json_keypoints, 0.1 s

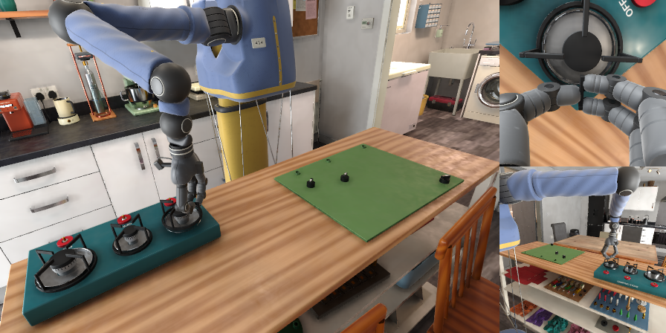R 617 -640 114, -8 3 -100, -70 71 8, 0, tips 0 -13 158, 15 8 160, -15 8 160. Base. Camera 1282 -838 584, -76 46 -47, 55 83 -7
{"arm": {"points": [626.4, -643.4, 233.9, 623.8, -646.7, 113.5, 609.8, -632.5, 115.1], "thumb": [0.0, -12.9, 157.9], "index": [15.2, 8.4, 159.7], "middle": [-15.2, 8.4, 159.9]}, "base": [0.0, 0.0, 0.000]}

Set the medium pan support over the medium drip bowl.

{"arm": {"points": [625.8, -643.1, 228.4, 623.1, -646.6, 108.1, 609.1, -632.4, 109.7], "thumb": [0.0, -0.1, 150.1], "index": [15.2, -4.4, 151.1], "middle": [-15.2, -2.4, 154.1]}}
